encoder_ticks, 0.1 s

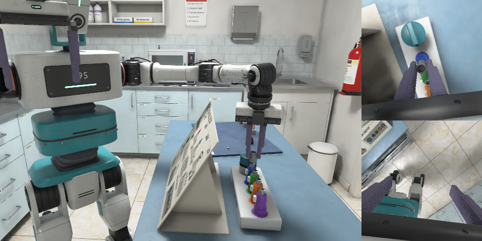R joints 125 33 -76 98 -53 115 -103, 345 -140 405, 0 0 -100, 0 -100 0, 128. L joints 90 45 -83 65 -97 103 -33, 549 395 147, -8 11 -99, 79 62 0, 22. Torso joints 392. Base. Camera 1002 -264 495, -75 59 -30, 62 79 1
3469,2429,1178,3164,1443,3359,873,128,3077,2564,1099,2787,945,3218,1670,22,392,0,0,2048

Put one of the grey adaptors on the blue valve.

3469,2429,1178,3164,1443,3359,874,128,3072,2566,1098,2790,944,3213,1672,1,392,0,0,2048
